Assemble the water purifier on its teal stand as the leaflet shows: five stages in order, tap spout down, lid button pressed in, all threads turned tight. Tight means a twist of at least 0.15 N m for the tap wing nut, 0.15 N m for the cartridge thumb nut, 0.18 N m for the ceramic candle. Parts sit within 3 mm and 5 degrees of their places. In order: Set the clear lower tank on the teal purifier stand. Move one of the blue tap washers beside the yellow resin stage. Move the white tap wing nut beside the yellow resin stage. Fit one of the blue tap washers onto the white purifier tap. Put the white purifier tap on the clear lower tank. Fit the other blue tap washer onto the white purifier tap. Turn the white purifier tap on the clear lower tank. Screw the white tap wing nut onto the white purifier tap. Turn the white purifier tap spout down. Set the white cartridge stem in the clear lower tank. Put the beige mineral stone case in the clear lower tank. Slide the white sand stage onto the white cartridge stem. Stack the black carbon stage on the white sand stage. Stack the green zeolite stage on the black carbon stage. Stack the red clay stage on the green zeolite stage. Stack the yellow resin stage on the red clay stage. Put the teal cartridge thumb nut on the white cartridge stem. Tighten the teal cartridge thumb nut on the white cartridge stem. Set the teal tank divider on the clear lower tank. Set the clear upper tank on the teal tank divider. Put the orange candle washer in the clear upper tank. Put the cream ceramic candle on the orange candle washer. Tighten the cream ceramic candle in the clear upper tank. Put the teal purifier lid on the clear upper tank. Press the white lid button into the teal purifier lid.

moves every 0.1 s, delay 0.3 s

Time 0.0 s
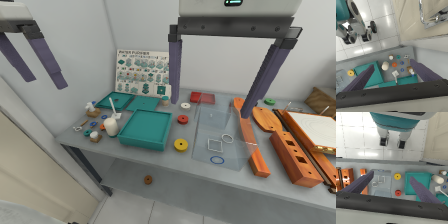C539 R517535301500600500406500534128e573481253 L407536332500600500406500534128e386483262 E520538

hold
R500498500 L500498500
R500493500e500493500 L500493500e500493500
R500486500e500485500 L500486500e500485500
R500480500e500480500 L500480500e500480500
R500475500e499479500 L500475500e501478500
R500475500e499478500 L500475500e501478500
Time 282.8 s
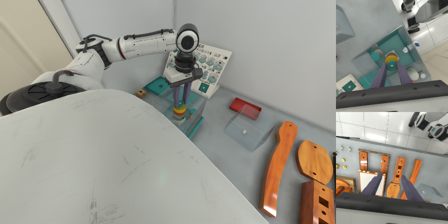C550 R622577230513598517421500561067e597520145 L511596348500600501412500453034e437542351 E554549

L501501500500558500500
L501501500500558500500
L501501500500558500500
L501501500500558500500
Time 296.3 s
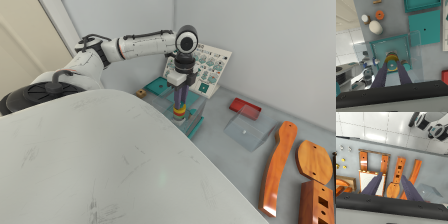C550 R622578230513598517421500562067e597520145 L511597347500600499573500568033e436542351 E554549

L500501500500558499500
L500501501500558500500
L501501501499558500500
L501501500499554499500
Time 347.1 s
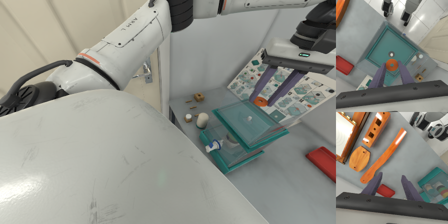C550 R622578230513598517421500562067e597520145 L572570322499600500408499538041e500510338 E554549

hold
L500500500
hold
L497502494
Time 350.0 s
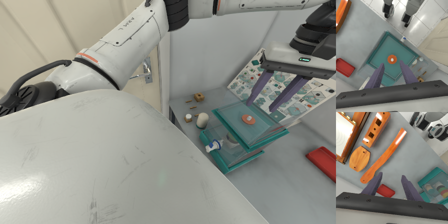C550 R622578230513598517421500562067e597520145 L570564317501600500408501538054e498507338 E554549

L526494534501525500500
L514501532501531500500
L500502527501534499500
L491501524501535499500e491501509
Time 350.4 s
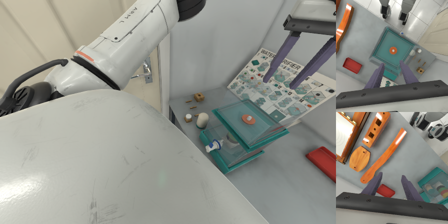C550 R622578230513598517421500562067e597520145 L577549325501600499414501552054e505502331 E554549

L487501521501535500500e488498510
L486500519500535500500
L485500519500535500500
L484502519500535500500
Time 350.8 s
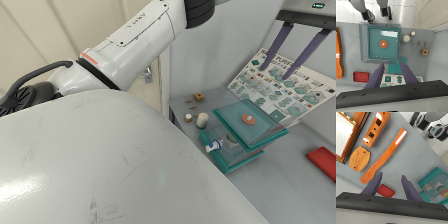C550 R622578230513598517421500561067e597520145 L579549337501600499449501586054e507504329 E554549

L483504518500536500500
L482507517500536500500
L481512516500535500504
L479521515500534500500e475510518
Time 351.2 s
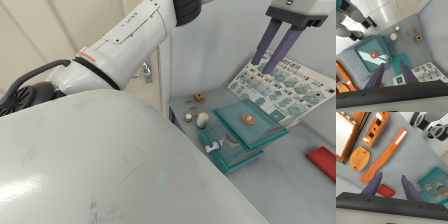C550 R622578230513598517421500561067e597520145 L572549345500600499501501600054e501505335 E554549

L476531512500533500507
L476540506500525500500
L478546500500516500503
L481549496500510500500
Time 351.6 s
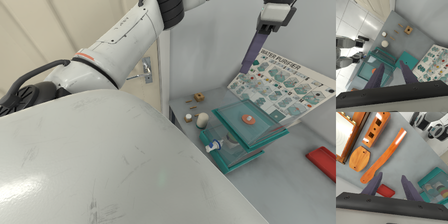C550 R622578230513598517421499561067e597520145 L564555352500600499552501586054e492509342 E554549

L482549495500507500504e477521511
L482550494500506500500e480517508
L482550493499505500503
L482548494499505500500
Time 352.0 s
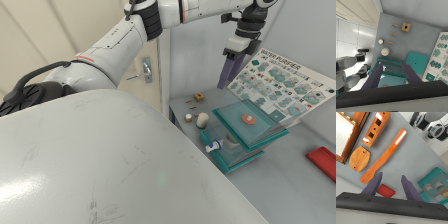C550 R622578230513598517421499561067e597520145 L554575353500600500574500567065e480519350 E554549

L483546495500505500500
L489537496
L495526498500501500500
L498514499
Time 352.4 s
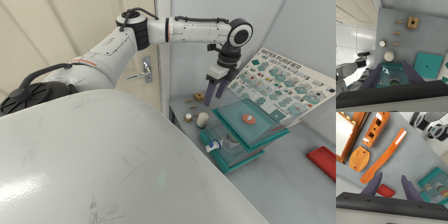C550 R622578230513598517421499561067e597520145 L547593351500600499579500562072e471527353 E554549

L499506500
hold
hold
hold
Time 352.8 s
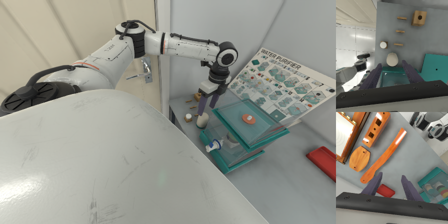C550 R622578230513598517421500562067e597520145 L543608349500600500581500558072e468533354 E554549

hold
L500499500
L501499500
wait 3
L500507500
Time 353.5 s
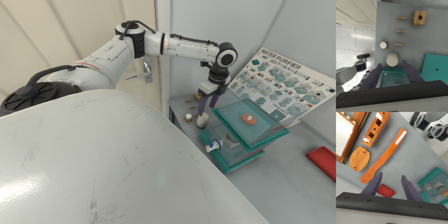C550 R622578230513598517421500561067e597520145 L543608350500600500581500558072e468533354 E554549

L500515500
L500523500e504504500
L500528500e504507499
L501529500
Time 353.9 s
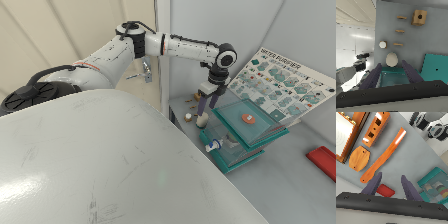C550 R622578230513598517421500561067e597520145 L543609350500600500581500558072e469533354 E554549

L500528500
L500522500
L500514500
L500507500
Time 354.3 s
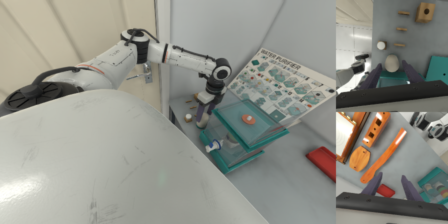C550 R622578230513598517421500561067e597520145 L543623350500600500581500559072e470537353 E554549

hold
hold
L500500500500500500460
L500500500500500500460
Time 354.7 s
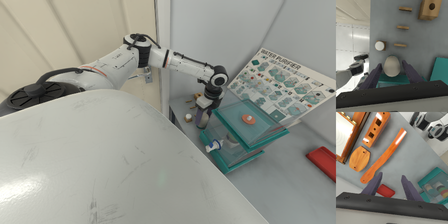C550 R622578230513598517421500562067e597520145 L543628350500600500581500558072e471540353 E554549

L500500500500500500460
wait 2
L500500500500500500460
L500500500500500500490
L500500500500500500490
L500500500500500500490
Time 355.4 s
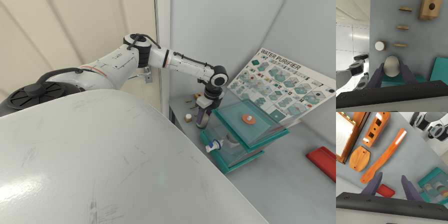C550 R622578230513598517421500562067e597520145 L543628350500600500581500558050e471540353 E554549

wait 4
L500490500
L500479500
L501464500
L501454499
Re500500500 L502448498500501501500e499477501
L502446497e502476499
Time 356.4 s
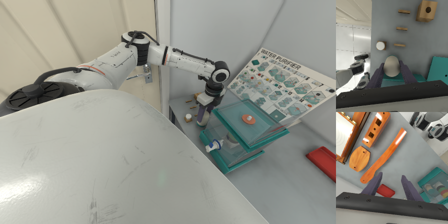C550 R622578230513598517421500562067e597520145 L543622350500600500581500558050e470538353 E554549

Re500499500 L502446497500501500500e501478499
L502446497500501500500e502479498
L502446498500501500500
L502447497
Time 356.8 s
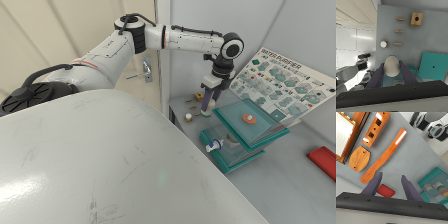C550 R622577230513598517421500562067e597520145 L544601349500600500582500558050e469529354 E554549

L503446497500501500500
L502446497
L502446497500501500500e510475493
L503447496500502500500e510469490
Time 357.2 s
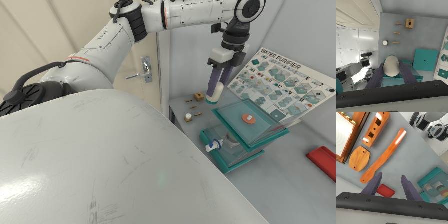C550 R622578230513598517421500561067e597520145 L545575348500600500582500557050e470520352 E554549

L507449492500503500500e511463485
L511452485500505500500e514459480
L517460475501509500500e519465478
L523471466501512500500e525476478
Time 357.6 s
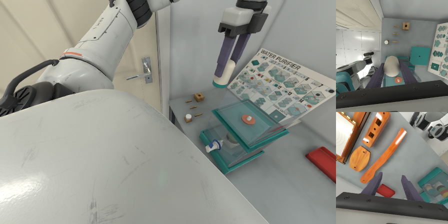C550 R622578230513598517421500562067e597520145 L546552346500600499584501554050e474510349 E554549

L528484460500514500500e530486479
L531493456500515500500e531492480
L531498455500516500500e531496479
L529501457500515499500e530498479
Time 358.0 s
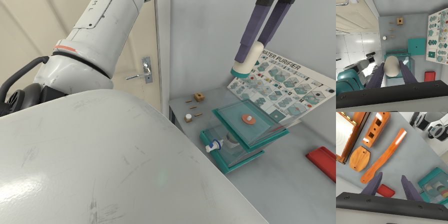C550 R622578230513598517421500562067e597520145 L554537334499600500591501541050e483495340 E554549

L524510464499513499500e524502484
L519520473499510499500
L510531486
L503540495500501500500
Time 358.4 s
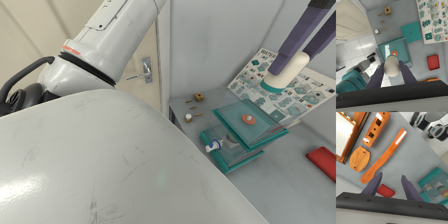C550 R622578230513598517421500562067e597520145 L567537315499600500598501519050e497493331 E554549

L499543500e498517513
L499542501e497515511
L499537500e498514509
L499529500e500512507
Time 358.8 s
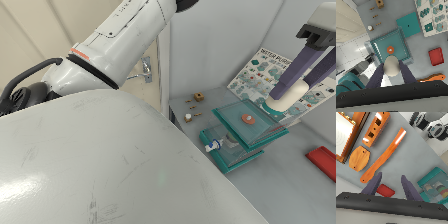C550 R622578230513598517421500561067e597520145 L571552309499600500599501513050e502498331 E554549

L500515500
L500505500
hold
L500499500
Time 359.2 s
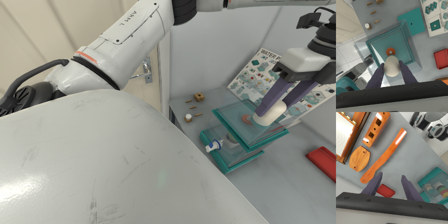C550 R622578230513598517421500562067e597520145 L571567309499600500599501513050e501505335 E554549

L500499501
L498500508
L497502516
L497505520
L497507518
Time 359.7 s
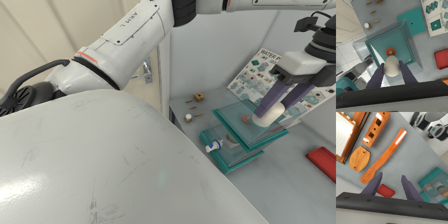C550 R622578230513598517421500562067e597520145 L571567309499600500599501513050e501505335 E554549

L498508510
L499507503
hold
L500501500
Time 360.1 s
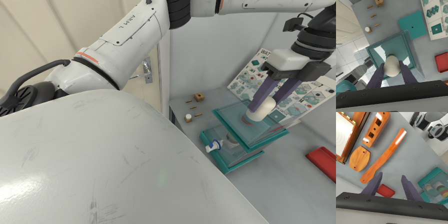C550 R622578230513598517421500561067e597520145 L570569317499600500599501513050e498507338 E554549

hold
hold
L500500499500506500505
L500501499500512500500
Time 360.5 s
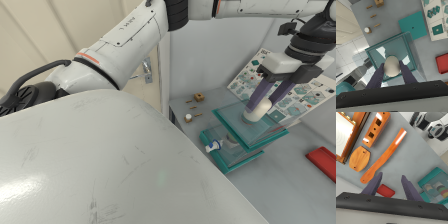C550 R622578230513598517421500562067e597520145 L570571318500600500599500513050e498509339 E554549

L501501499500520500500e501500499
L501501499500527500500
L500501499500530500500
L500501500500532500500
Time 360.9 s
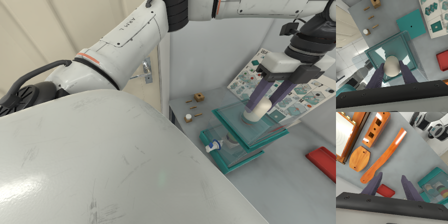C550 R622578230513598517421500562067e597520145 L570571318500600500600500507050e498509339 E554549

L500501500500539500500e500504501
L500501500500546500500
L500501500500550500500e502505501
L500501500499551500500
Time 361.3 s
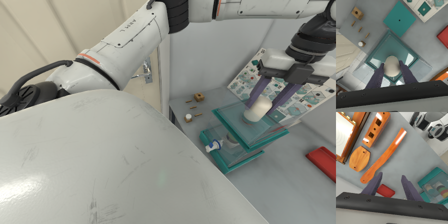C550 R622578230513598517421500561067e597520145 L570571317500600500594500467051e498510339 E554549

L500501500499547500500e501504501
L500501500499540501500
L500501500499529500500
L500501500500519500500
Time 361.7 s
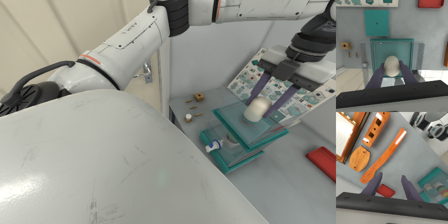C550 R622578230513598517421500561067e597520145 L570571318500600500542500409051e499512340 E554549

L500501500500510500500
hold
hold
L500501500499499500512
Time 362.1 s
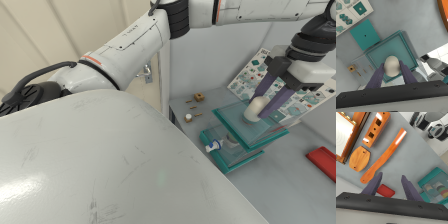C550 R622578230513598517421500561067e597520145 L570571318500600500497500400051e499514340 E554549

hold
hold
L500501500500500500500
L500500500500499500500
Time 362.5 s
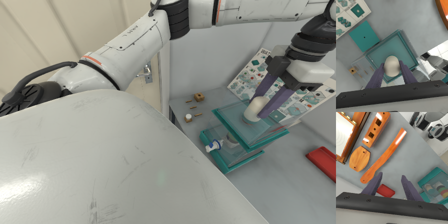C550 R622578230513598517421500562067e597520145 L570571318500600500495500400051e499514340 E554549

L500499500500493500500
L500499500500484500500
L500499500500472500500e497495500
L500499500500462500500
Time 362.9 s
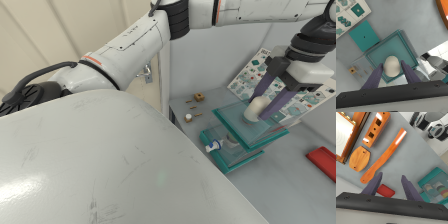C550 R622578230513598517421500562067e597520145 L570572317500600500495500400063e499514340 E554549

L500499500500453500500
L500500500500446500500e498493499
L500500500500442500500
L500499500501442500500e498492498
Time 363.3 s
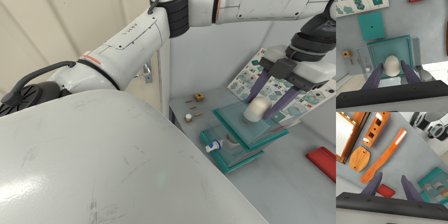C550 R622578230513598517421500562067e597520145 L570571318500600500543500410063e499513340 E554549

L500500500501442500500
L500500500500442500500e498492498
L500500500500442500500
L500500500500442500500
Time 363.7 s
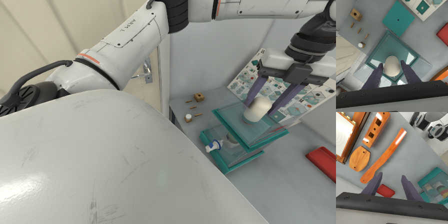C550 R622578230513598517421500561067e597520145 L570571318500600500597500474063e498510339 E554549

L500500500500442500500e499491497
L500500500500442500500
L500500500501442500500
L500500500500442501500e500491495
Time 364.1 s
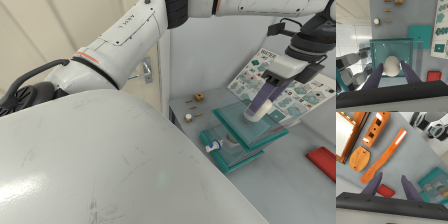C550 R622578230513598517421500562067e597520145 L570571318500600500587500549063e497507338 E554549

L500500500500442500500
L500499500500442500500e499490495
L499500500500442500500
L500500500500443500500e500490495
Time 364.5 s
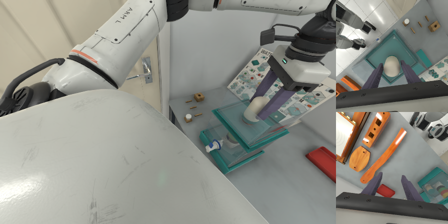C550 R622578230513598517421500562067e597520145 L570571318500600500507500600063e497503337 E554549

L500500500500449500500
L501500500500457500500
L500500500500468500500
L500500500500479500496e500494496
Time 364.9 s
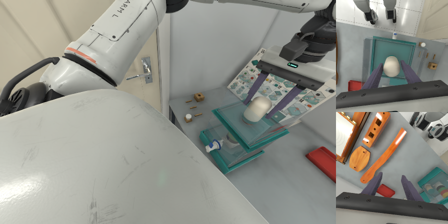C550 R622578230513598517421500561067e597520145 L570571318499600500436499577063e497499334 E554549

L500500500500489500500
hold
L500500500500500500496
hold
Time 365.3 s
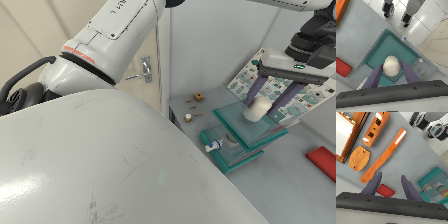C550 R622578230513598517421500561067e597520145 L570571318499600500406499534060e497496333 E554549

L499500500500501500496
hold
L500500500500500500496
hold
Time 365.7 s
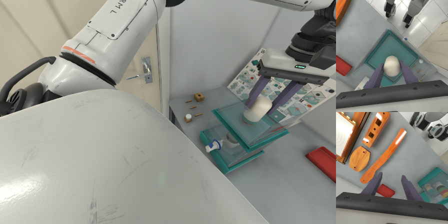C550 R622578230513598517421500562067e597520145 L570571318500600500406500533051e497496333 E554549

L500500500500500500496
L500500500500501500500
L500500500500507500500
L500501500500515500500
L500501500500526500500
L500501500500537500505
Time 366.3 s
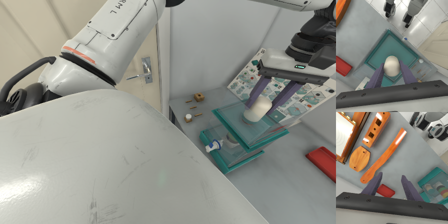C550 R622578230513598517421500562067e597520145 L570571318500600500406500535051e497496333 E554549

L500501500500547500500e500507504
L500501500500554500500
L500501500500557500500e501509504
L500501500500558500500
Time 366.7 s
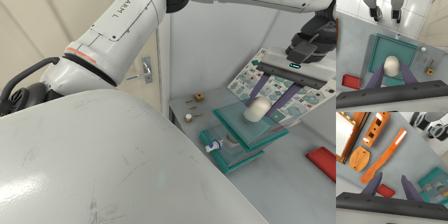C550 R622578230513598517421500561067e597520145 L570571318500600500425500566051e497499334 E554549

L500501500499558500500e501508504
L500501500499558500500
L500501500500558500500
L500501500500558500500e500509504
